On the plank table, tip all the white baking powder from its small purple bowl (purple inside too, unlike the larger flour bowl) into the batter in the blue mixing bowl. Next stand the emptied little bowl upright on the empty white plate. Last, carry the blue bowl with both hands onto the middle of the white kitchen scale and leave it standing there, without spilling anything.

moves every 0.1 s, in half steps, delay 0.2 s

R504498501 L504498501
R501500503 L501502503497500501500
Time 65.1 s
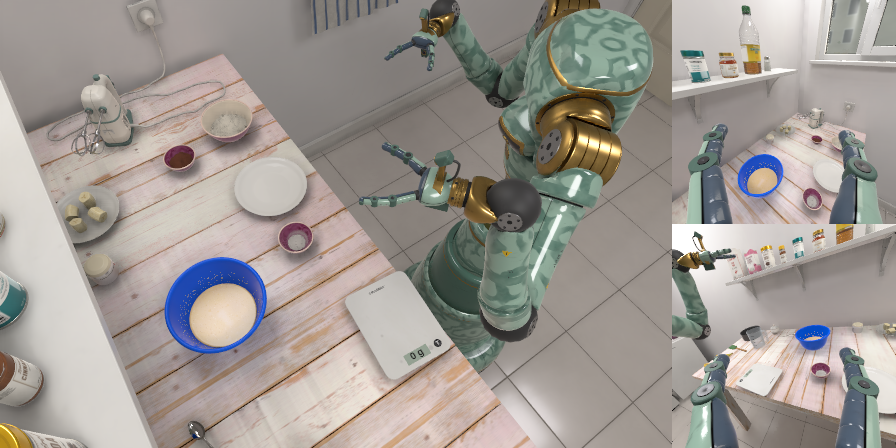C559 R536658448447507416417518554083t500451596i500549597e602698469 L510615342406507534535506594083t500550596i500451597e566671314

R499500502501502498500t500501500i500499500 L497506503494502500500t500499500i500501500
R497502503500504496500t500504501i500494502 L491514505487506499500t500496501i500505502
R493504506500506496500t500509503i500486504 L484524509478508500500t500490503i500516504
R490506509501508492500t500503501i500495501 L477532510472510500500t500496501i500504501
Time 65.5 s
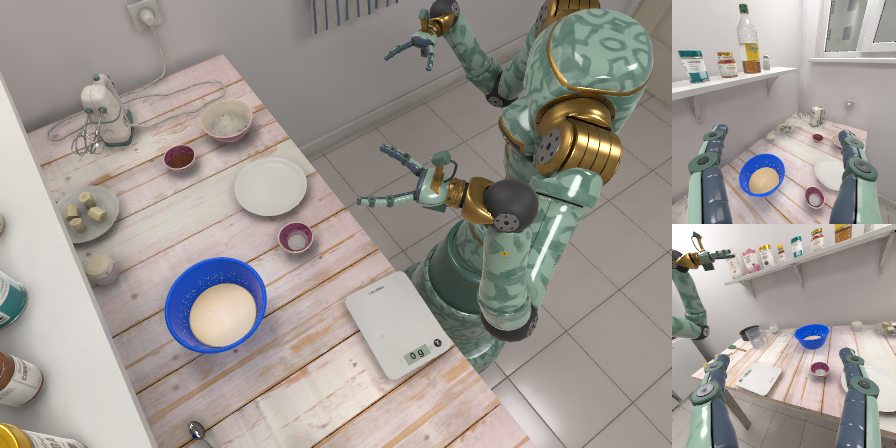C559 R535659448446508416419519555083t500452597i500548597e602698469 L509617343407509536537511592083t500548597i500452597e567672314

R488506508500510489500t500509502i500486502 L473538513468512500500t500488503i500519503
R485508509501510487500t500499499i500503499 L472544515466512499500t500502498i500497497
R483508510502512486500t500511501i500483501 L474546517466512499500t500496501i500507501
R483510510500514485500t500498498i500506497 L473546519466512499500t500486500i500521498
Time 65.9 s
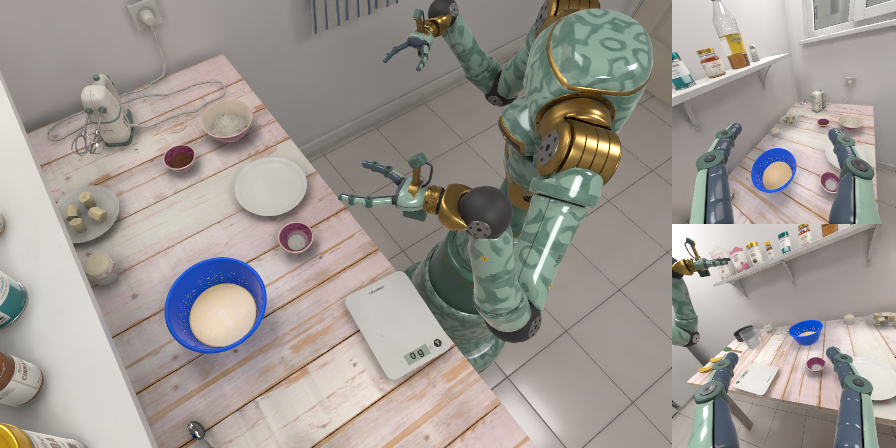C559 R532660450441513420424525560066t500460599i500536600e602698470 L503626346410518540544531584062t500539599i500466600e569673314

R483510510500514485500t500507500i500489500 L474548522466512499500t500499499i500497499
R483508510502514484500t500517498i500477495 L476548523466512499500t500492499i500511499
R484508509502516484500t500504499i500499499 L478548523466512499500t500507497i500487497
R484508507500516485500t500511498i500488497 L479550526466512499500
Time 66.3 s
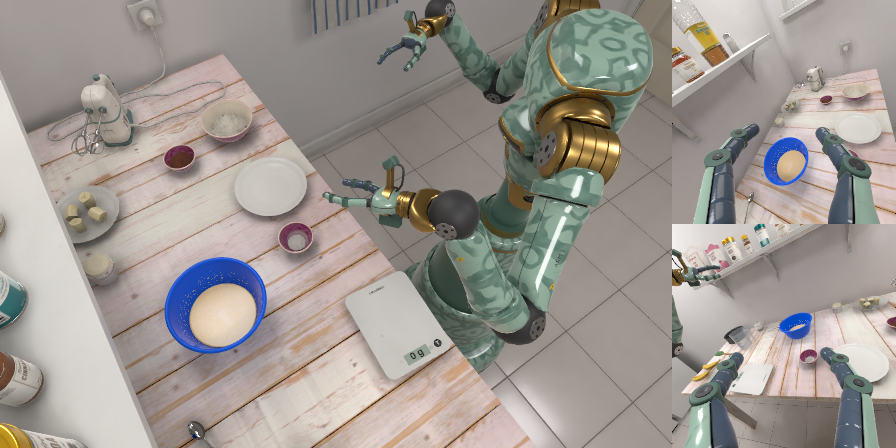C559 R527663452435521427434533568051t500467598i500528599e600697472 L496637350414529542551551569053t500534598i500470600e570672312

R484506507500514485500t500491499i500513499 L482550527466514499500t500503499i500493498
R484506507500514483500t500493499i500512498 L486550529466514499500t500496500i500502499
R487508506502514484500t500494499i500509499 L489552532464512498500t500488500i500514499
R487506506502514486500i500506499 L493550534464512498500t500496500i500501500
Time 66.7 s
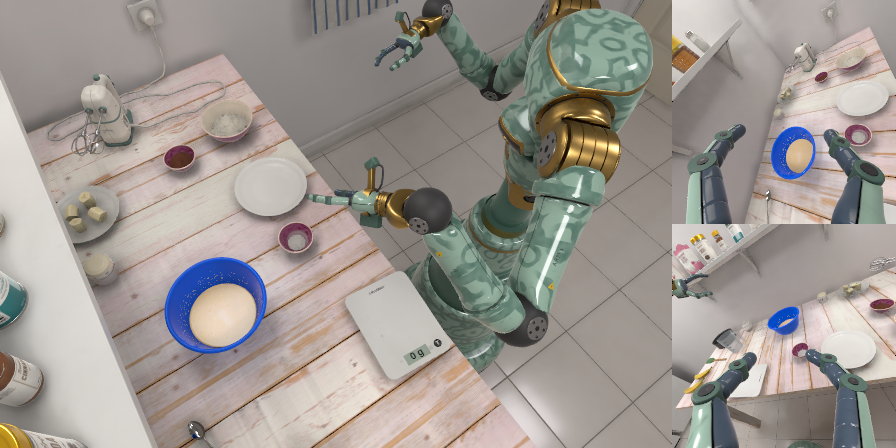C559 R523665453430530435447540575049t500468597i500528598e598696473 L492649356419541541558566548060t500536597i500465597e569669311

R487506506500514485500t500503500i500499500 L497550533465512501500t500488499i500514499
R488506504500514483500i500499500 L499550534466512499500t500501500i500498500
R490504503502514484500t500502500 L501548535466514499500i500500499
R490504503502514486500t500504500i500494500 L502548533466514499500t500502500i500497500
